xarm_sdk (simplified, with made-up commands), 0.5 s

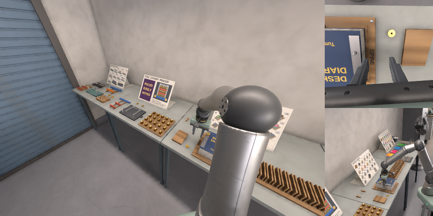R 472 -165 116, 0 -1 -100, 62 78 -1, 40. Base. Head -9 34. Camera 20 137 653, 82 -12 -56, -15 -99 0
arm.set_servo_cartesian([471.7, -164.8, 116.2, -179.7, 0.1, 141.6])
arm.set_gripper_position(310)
base.move(0.0, 0.0, 0.0)
head.move(-8.6, 34.0)

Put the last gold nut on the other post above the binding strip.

arm.set_servo_cartesian([463.5, -113.2, 72.8, -180.0, 0.1, 179.9])
base.move(-0.1, -0.1, 0.0)
